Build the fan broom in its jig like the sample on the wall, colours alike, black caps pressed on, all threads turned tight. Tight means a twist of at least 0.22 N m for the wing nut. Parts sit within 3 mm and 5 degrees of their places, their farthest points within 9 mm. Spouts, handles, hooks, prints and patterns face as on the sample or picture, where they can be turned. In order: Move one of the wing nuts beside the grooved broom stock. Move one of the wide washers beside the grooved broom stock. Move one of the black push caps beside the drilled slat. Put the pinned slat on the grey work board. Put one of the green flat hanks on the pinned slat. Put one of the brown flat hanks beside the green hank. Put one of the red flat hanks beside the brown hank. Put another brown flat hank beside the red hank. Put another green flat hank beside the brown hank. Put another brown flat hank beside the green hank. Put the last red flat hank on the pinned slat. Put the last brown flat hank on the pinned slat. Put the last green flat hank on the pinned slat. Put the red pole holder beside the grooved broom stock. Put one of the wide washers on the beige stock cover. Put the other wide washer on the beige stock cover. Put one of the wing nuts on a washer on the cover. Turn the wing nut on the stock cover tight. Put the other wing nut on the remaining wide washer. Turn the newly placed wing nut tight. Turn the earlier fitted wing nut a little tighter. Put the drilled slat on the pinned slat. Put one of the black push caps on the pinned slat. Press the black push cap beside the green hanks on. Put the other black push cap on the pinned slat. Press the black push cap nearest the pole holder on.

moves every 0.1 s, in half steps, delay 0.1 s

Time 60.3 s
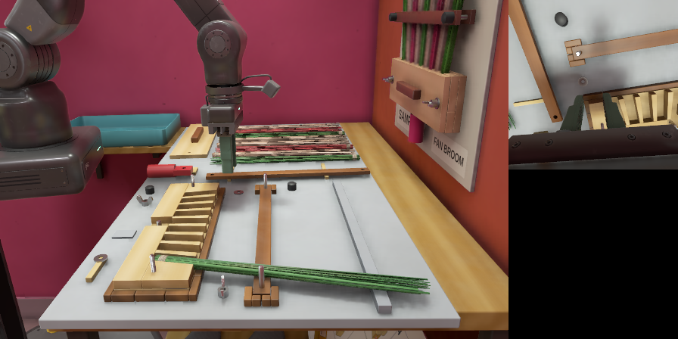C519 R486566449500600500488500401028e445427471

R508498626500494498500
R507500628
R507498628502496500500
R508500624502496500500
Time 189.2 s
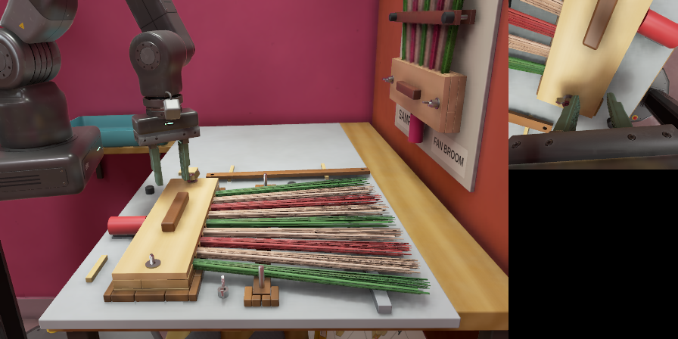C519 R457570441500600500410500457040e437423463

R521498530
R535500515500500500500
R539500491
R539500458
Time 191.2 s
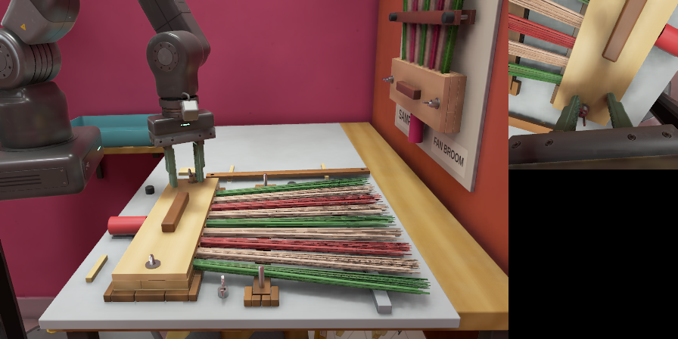C519 R464570434500600500410500457041e439425459

R458498512
R458498543
R473500557
R496500550
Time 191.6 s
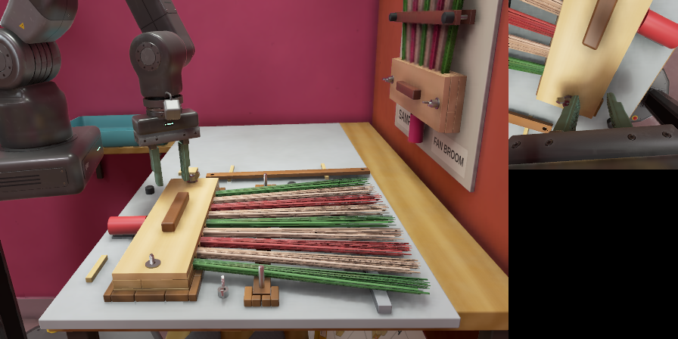C519 R457570441500600500410500457040e437423463

R521498532
R535498515
R539500491
R539500458
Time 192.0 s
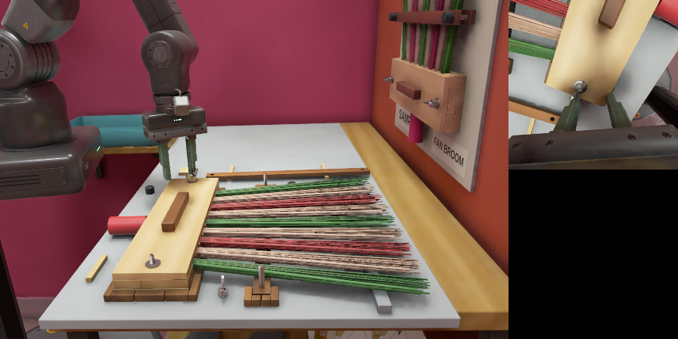C519 R463570444500600500410500457040e439424465

R520500443
R498500452
R474498471
R462498488
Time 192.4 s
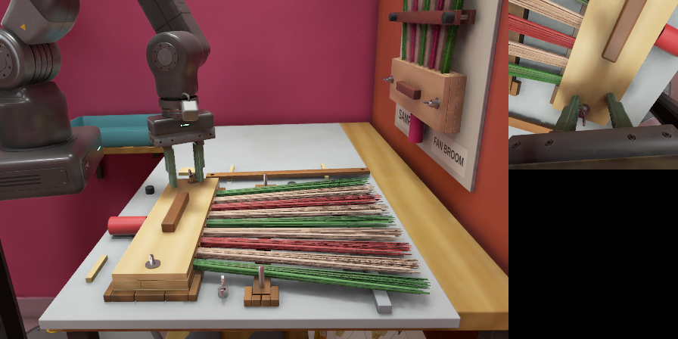C519 R464570435500600500410500457041e439425459

R458498512
R458500543
R473500557
R496498550
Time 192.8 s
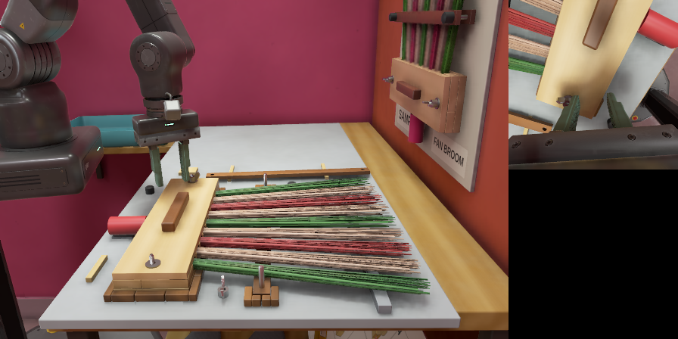C519 R457570441500600500410500457040e438423463

R521498532
R535500515
R532500506
hold
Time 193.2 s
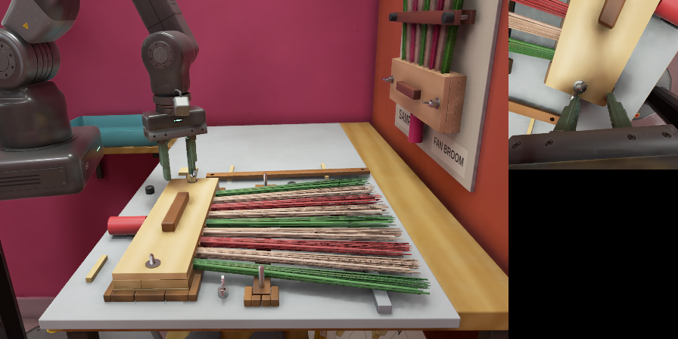C519 R463570445500600500410500457040e439424466

hold
R500498500
hold
R500488500500500500483
R500470500
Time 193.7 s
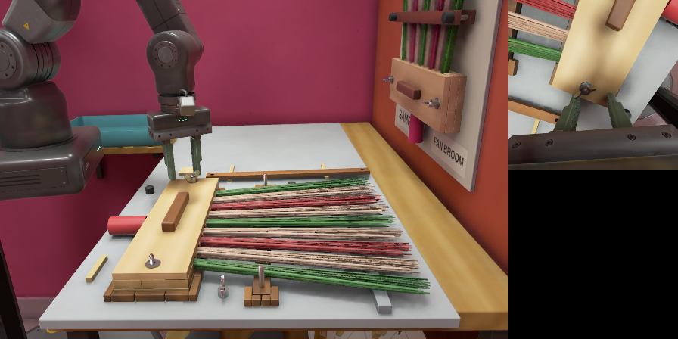C519 R463570445500600500410500457040e439424466

R505462481500504500500
R514466446500510500500
R524476411500514500500
R532488390500516500500
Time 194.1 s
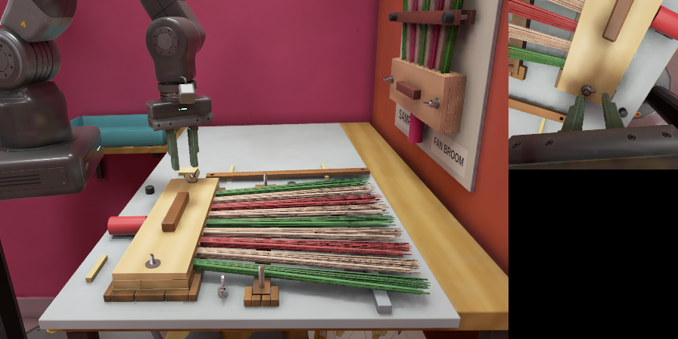C519 R465563437500600500408500461023e434421461

R534496381498518500500
R535498379498518500500
R534498381498518500500
R534500381500518500500
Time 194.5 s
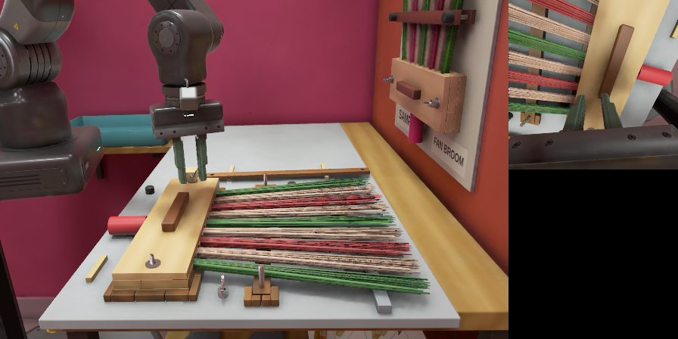C519 R473562412500600500404500473023e437427447

R534500381500518500500
R535498379498518500500
R534502383498518500500
R533510387498518500500
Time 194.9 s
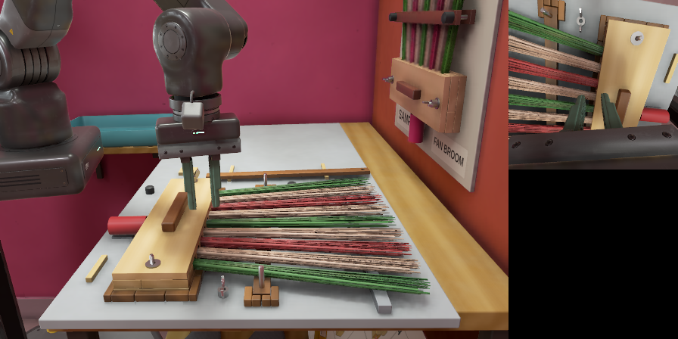C519 R480562385500600500401500487023e441437432

R527522402498516500500
R521534423498512500500
R514540452499508498500
R506538477
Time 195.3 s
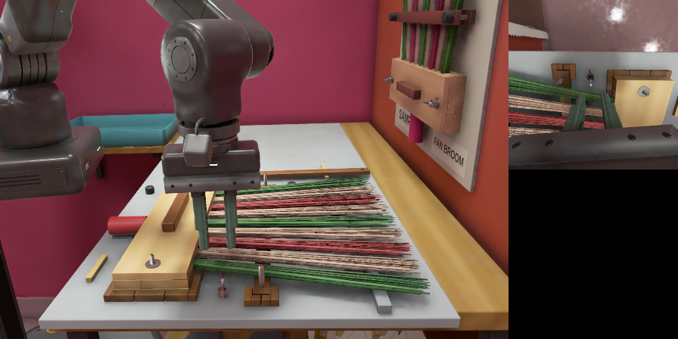C519 R486568366499600500400499497023e445449421

R500524492500502500500
R498510500
hold
hold
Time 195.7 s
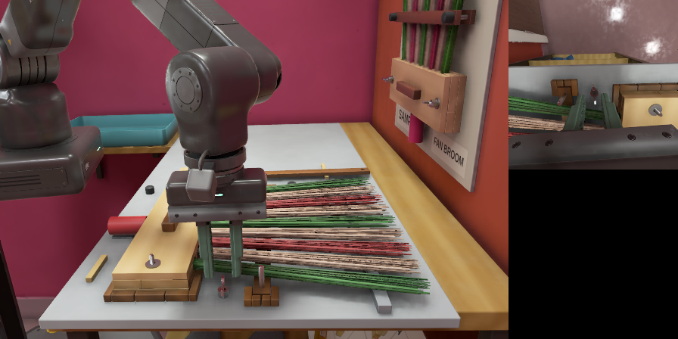C519 R486573364500600501400500499023e446452420

hold
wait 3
R497496503
hold
hold
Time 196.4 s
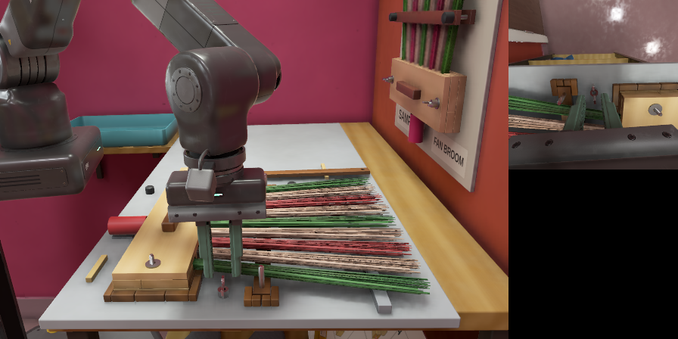C519 R486573364500600500400500499023e446451420

hold
R498514501
R496528501498498500500
R496534499
R498526501
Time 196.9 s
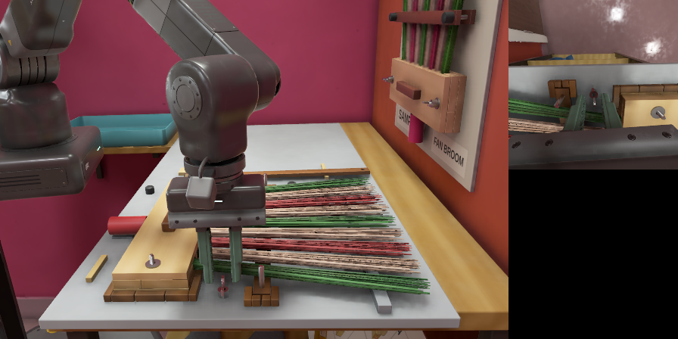C519 R486577364500600500400500498023e447454419

R498516501
hold
hold
hold
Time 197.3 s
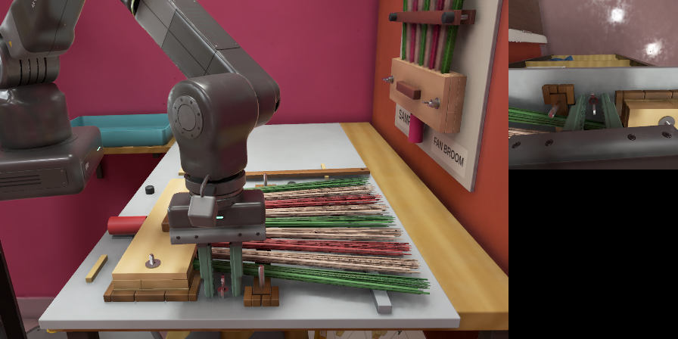C519 R486580364500600500400500498023e448456418

R498498501500500500477
hold
hold
hold
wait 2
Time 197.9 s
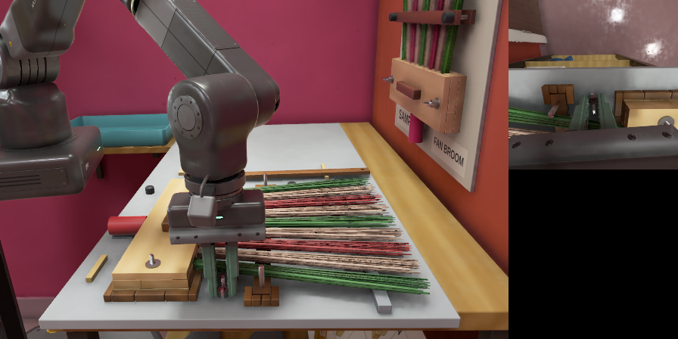C519 R486580364500600500400500498013e448456418

R498486501
R498464501
R496438501500494498500
R491420504500486500500
R480420505500468500500
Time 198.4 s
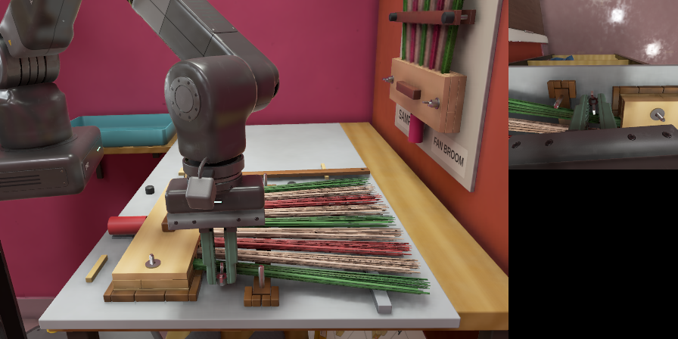C519 R486571364500600500400500495013e444448421

R469436507500446500500
R463460507500432500500
R460482511500426500500
R458494510500426500500
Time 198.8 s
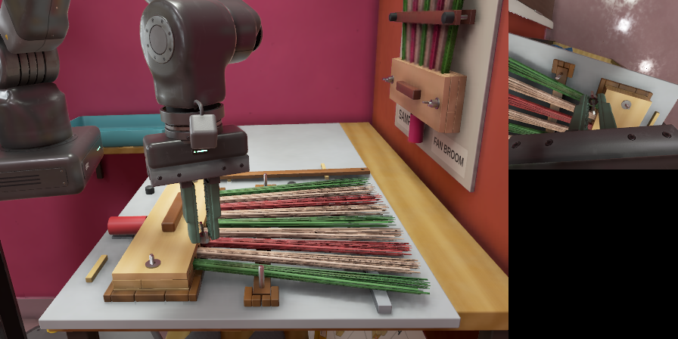C519 R479559365500600500411500455013e438440424

R459496508500426502500
R461498509500428502500
R465500510500432500500
R467504508500440500500
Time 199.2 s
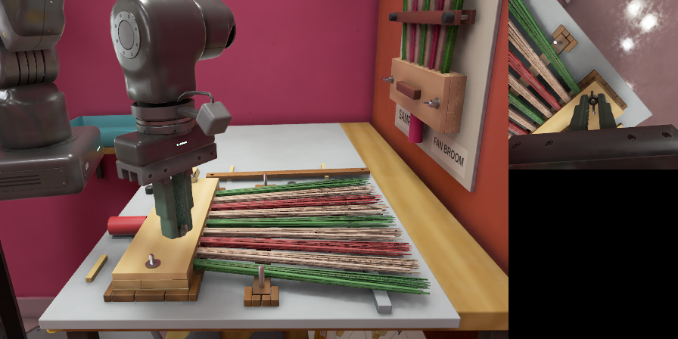C519 R471559367500600500446500416013e434437424

R471504507500448500500
R478506505500460500500
R484510504500474500500
R491510504500484500500
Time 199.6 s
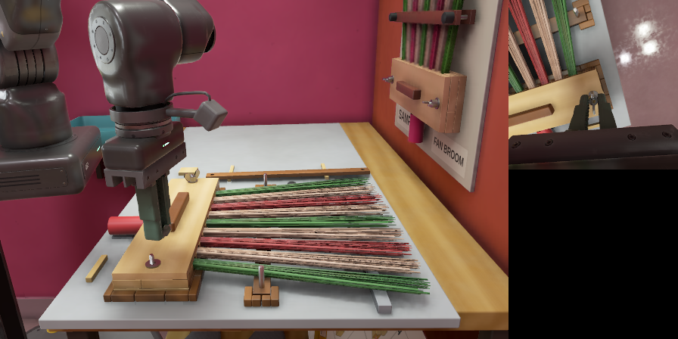C519 R466561368500600500478500402013e432436424

R495506503
hold
hold
hold
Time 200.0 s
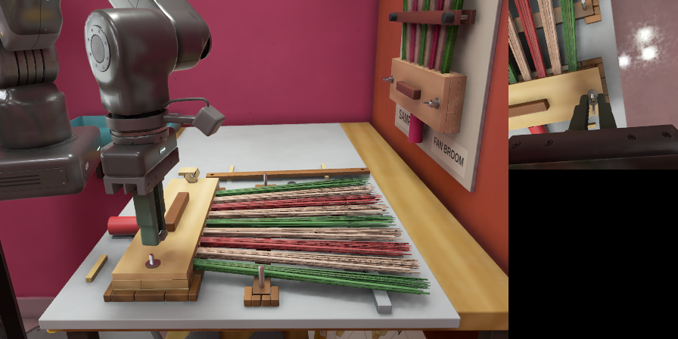C519 R465562368500600500483500401013e432436424

R491510504
R484520506
R486520507500502500500
R495512503
R498506501
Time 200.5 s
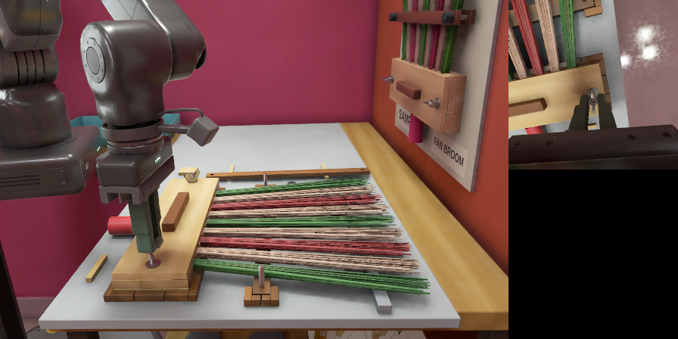C519 R463566369500600500482500402013e433437423

hold
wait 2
R500500502
R499500504
R499504504
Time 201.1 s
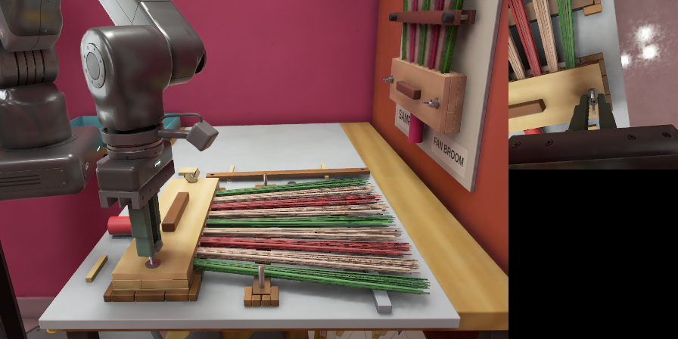C519 R463567369500600500482500402013e433438422

R500508502
hold
hold
hold
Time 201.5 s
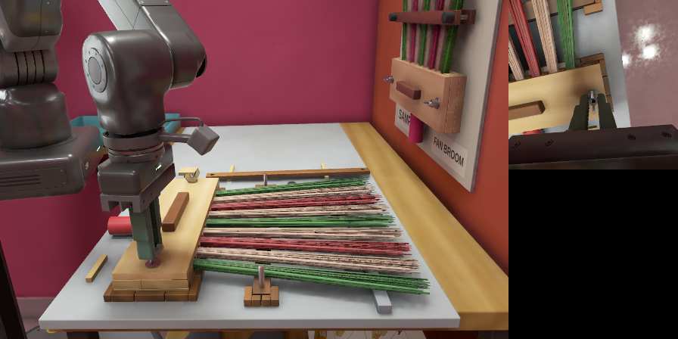C519 R463568369500600500482500402013e434439422

hold
R498506501
R498512501500508500500
R498508501500546500500
R500502502500586500500
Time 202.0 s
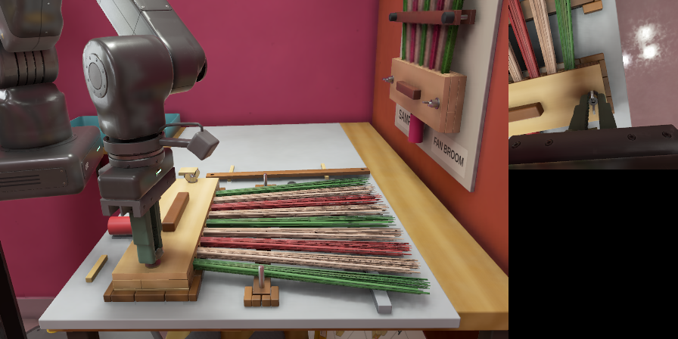C519 R463569369500600500476500403013e434439421

R500502502500608500500
R500502502498606500500
R500500502500568500500
hold
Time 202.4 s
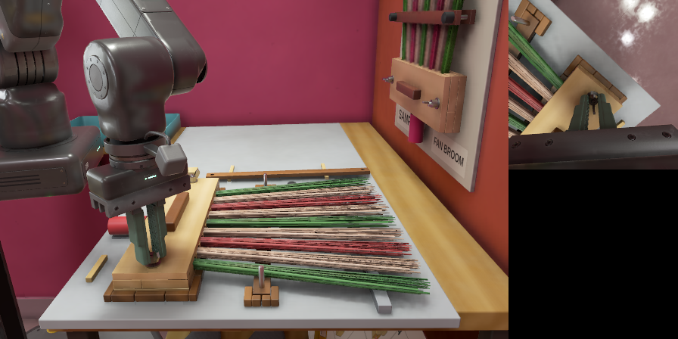C519 R463569369500600500418500443013e434439421

R498500501500504500500
hold
hold
R498500501500500500527
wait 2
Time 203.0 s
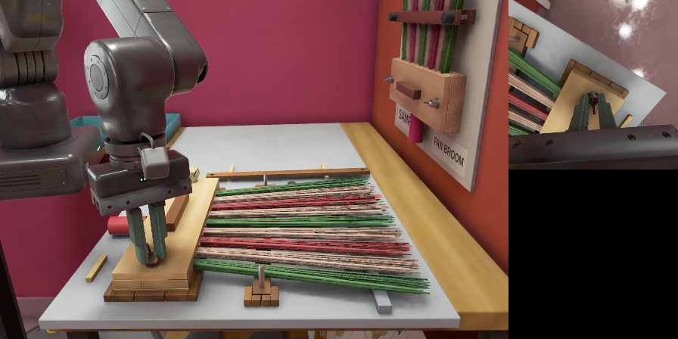C519 R463569369500600500415500447013e434439421

hold
hold
R500500502
R500498498
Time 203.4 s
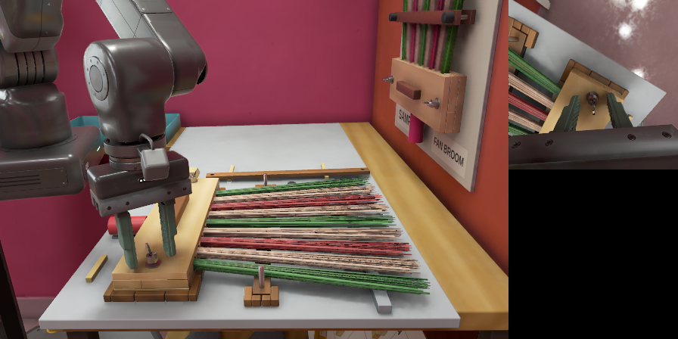C519 R463570369500600500415500447040e434440421

R500498484498496500500
R500496467
R493498461500494500500
R482498467500494500500
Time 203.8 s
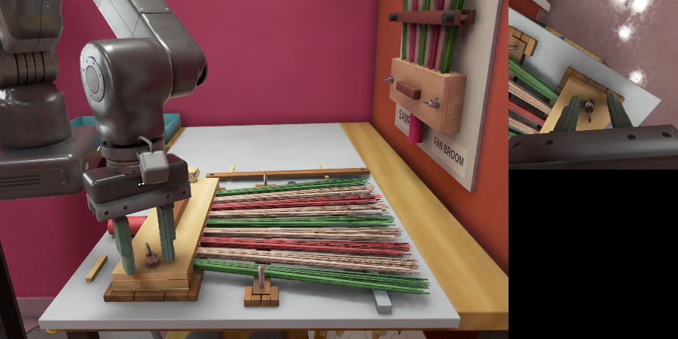C519 R463570363500600500417500445040e434442418

R470498478500494500500
R463496493500494500500
R456498520500494500500
R458498545500496500500
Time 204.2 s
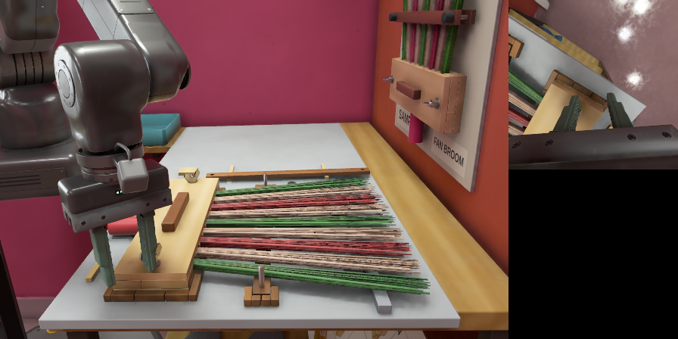C519 R456570362500600500419500441041e430440417

R479498552500496500500
R504498542500494500500
R524500527500494500500
R536500513500494500500
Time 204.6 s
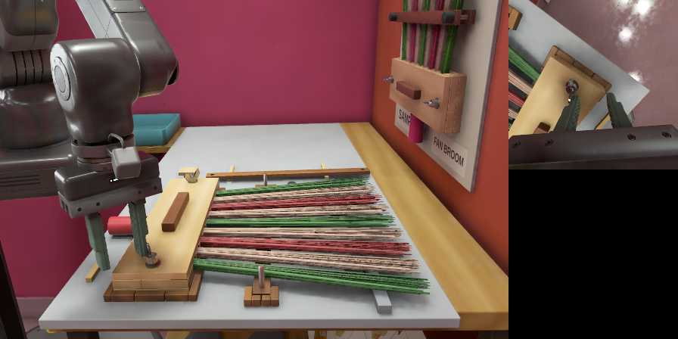C519 R455570370500600500421500439039e431437421

R545500485500494500500
R545500460500494500500
R525500451500494500500
R498498458500494500500
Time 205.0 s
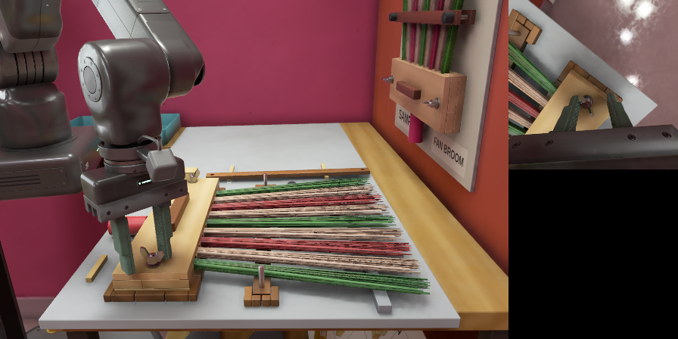C519 R463570364500600500424500435040e434442418

R476496473499494498500
R464498487499496498500
R453498513500496500500
R451498539500494502500
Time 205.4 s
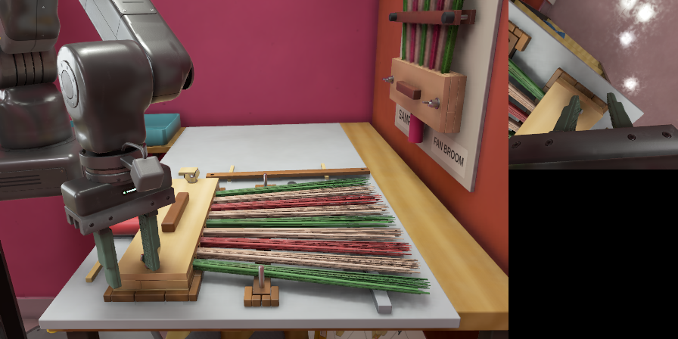C519 R457570361501600500426500432041e431441416

R469498548500494502500
R498498543500494500500
R521500530500494500500
R534500519500494500500
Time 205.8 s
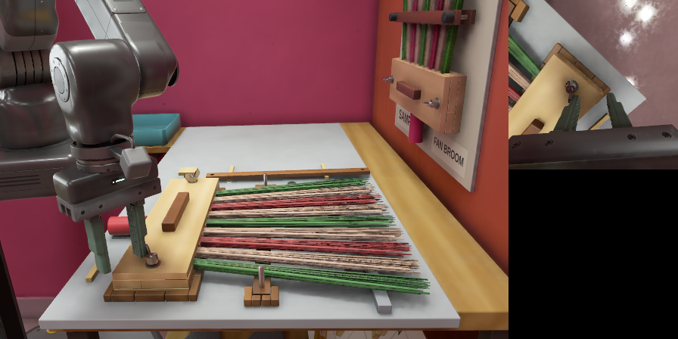C519 R455570369500600500429500429039e431437420

R546500491500494500500
R549498463500494500500
R531498452500494498500
R504500458500496498500
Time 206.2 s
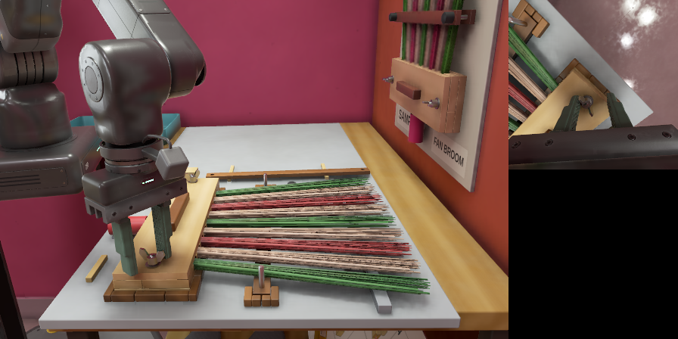C519 R464570364500600500433500426040e435442418

R480498472498496500500
R465498483498494500500
R452498509500494500500
R446498534500494500500
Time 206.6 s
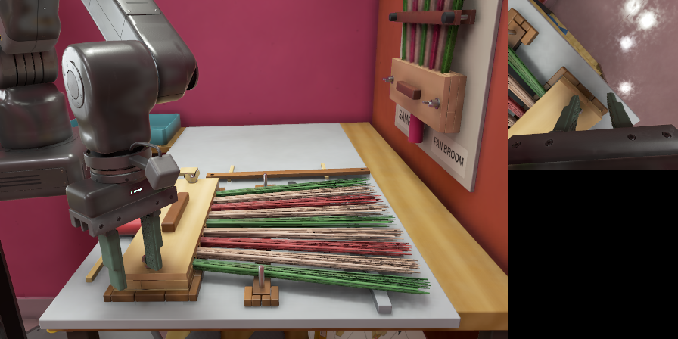C519 R458570360500600500435500424041e432442416

R464498547
R491498543500494500500
R519500532500494500500
R532500520500494500500
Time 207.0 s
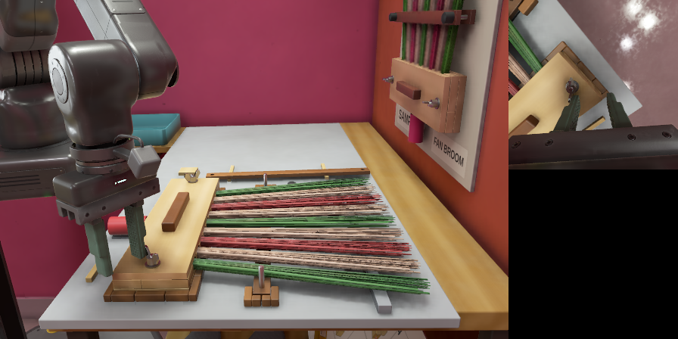C519 R456570368500600499438500421039e431438420

R546500497500494500500
R552498472500494500500
R537498458500494500500
R508500459500496500500
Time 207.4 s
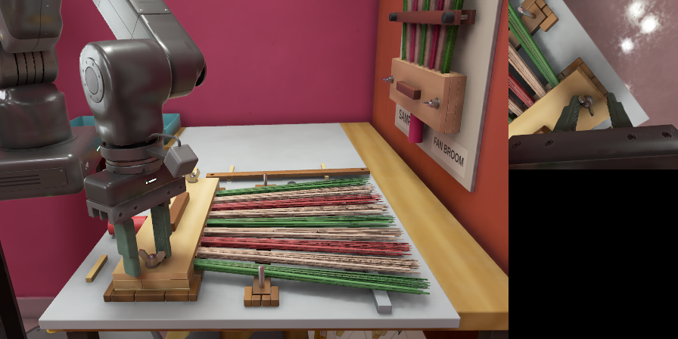C519 R465570364500600500442500419040e435442419

R484498467500496500500
R468498480499494498500
R452498502498494500500
R442498527498494500500
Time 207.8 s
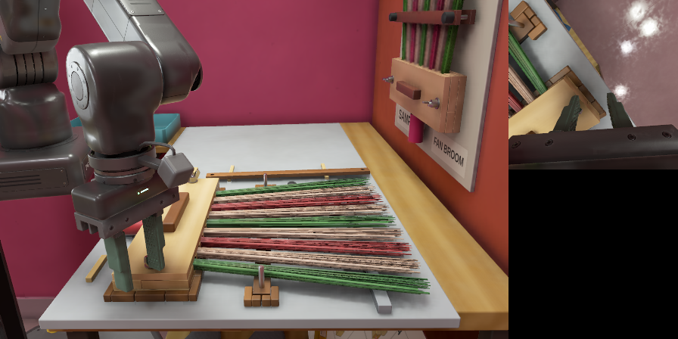C519 R460570360500600500445500417041e432442416

R459498541500494500500
R487498542500494500500
R514500534
R527500525500496502500
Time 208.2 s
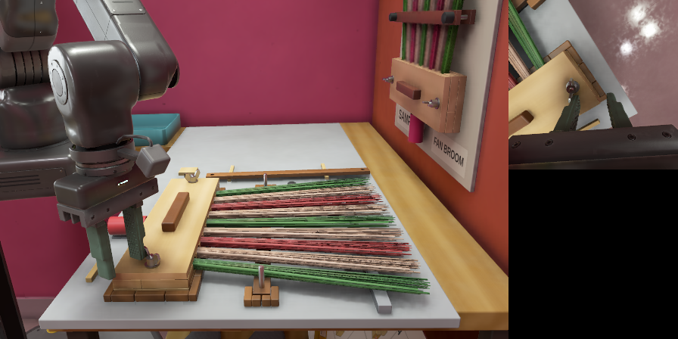C519 R456570367500600499448500415039e431438419

R542498504500494500500
R547498487500494500500
R530498497500494500500
R509500515500494498500
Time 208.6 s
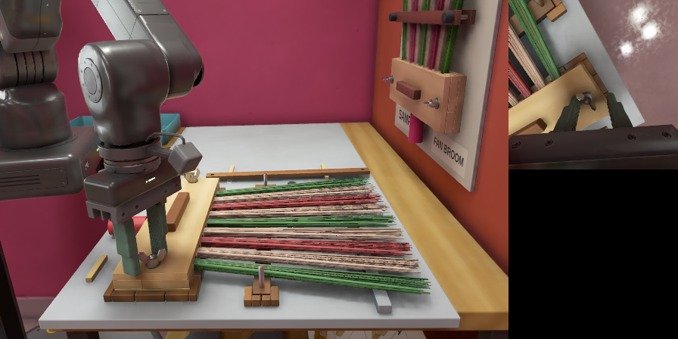C519 R464570367500600499452499412040e435441420

R496500517
R496498507
hold
hold
R498498501500500500460
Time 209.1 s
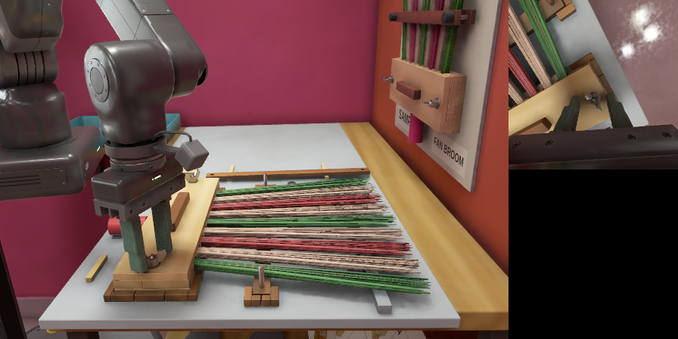C519 R463570369500600500453500412040e435440421

hold
hold
hold
hold
hold
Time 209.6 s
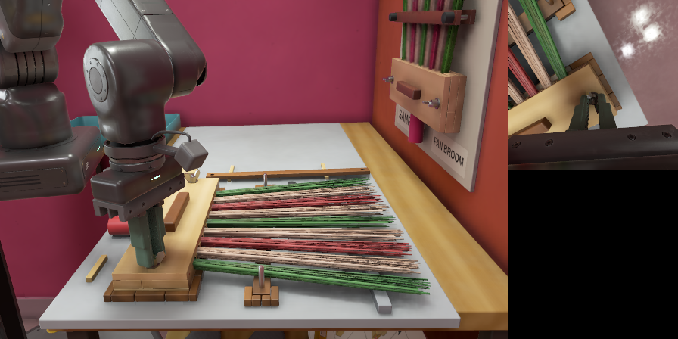C519 R463570369500600500453500412012e435440421

R500498502500524500500
R500498502500568500500
R500498502500600500500
R500498502500612500500
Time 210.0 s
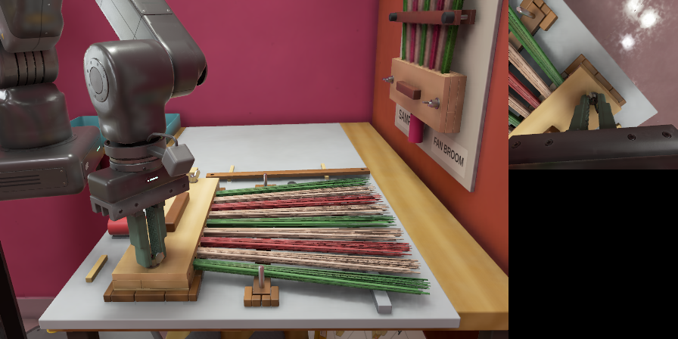C519 R463570369500600500421500439012e435440421

R500498502500612500500
R500498502500612500500
R500498502500612500500
R500498502500614500500
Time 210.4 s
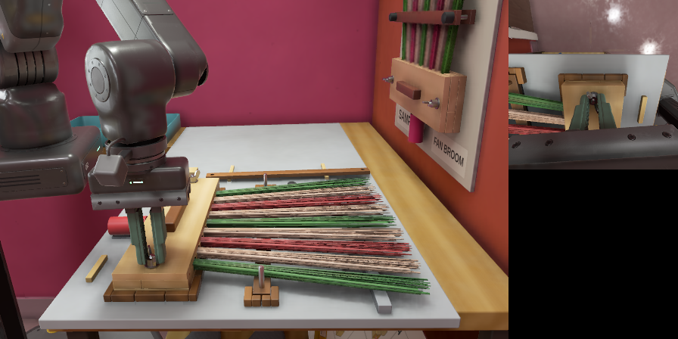C519 R463570369500600500401500516012e435440421

R500498502500614500500
R498498501500614500500
R498498501498614500500
R498500501500614500500
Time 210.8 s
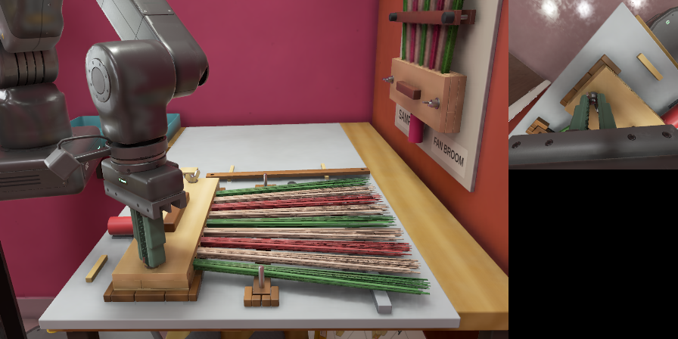C519 R463570369500600500445500584012e435440421

R500500502500588500500
R500500502500546500500
hold
hold
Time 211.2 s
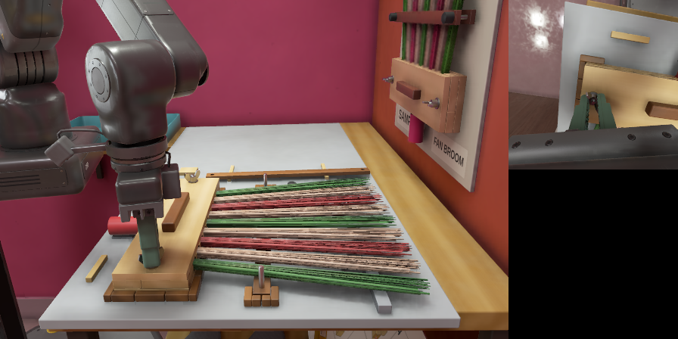C519 R463570369500600500481500598012e435440421

R498500501500546500500
R498500501500588500500
R500500502500604500500
R500500502500600500500
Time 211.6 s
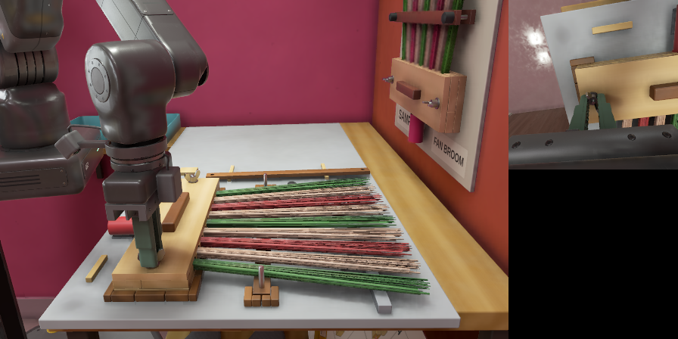C519 R463570369500600500529500596013e435440421

R499500504500566500500
R499500504500528500500
R500500502500510500500
hold
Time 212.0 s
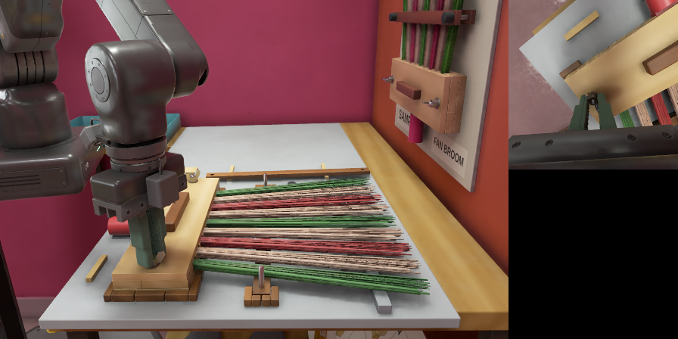C519 R463570369500600500553500585013e435440421

R500500502500506500518
hold
hold
hold
hold
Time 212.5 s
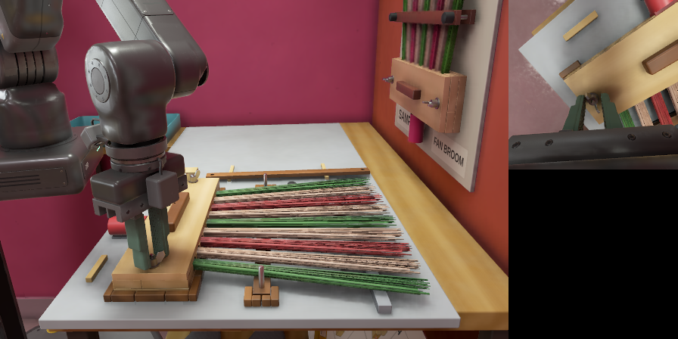C519 R463570369500600500554500584031e435440421

hold
R498494501
R498478501
R499462506500496500500
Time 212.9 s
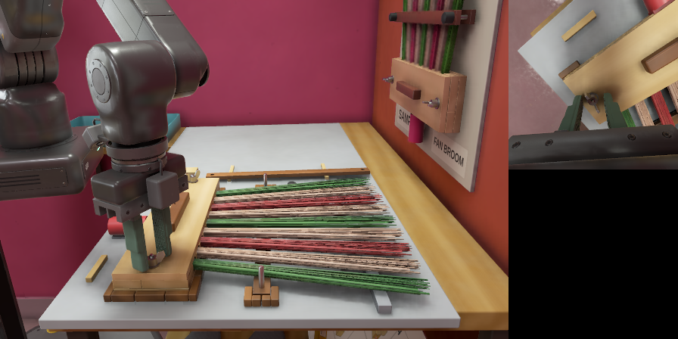C519 R463570369500600500555500583031e434439422

R500460518500474500500
R500470533500448500500
R501482544500430500500
R500492549500422500500
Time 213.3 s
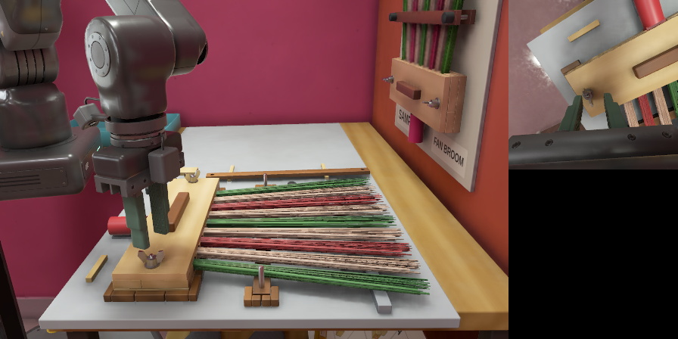C519 R464563374500600500532500595031e432434427

R499496551500418500500
R501498552500416500500
R501498552500418500500
R501500552500418500500
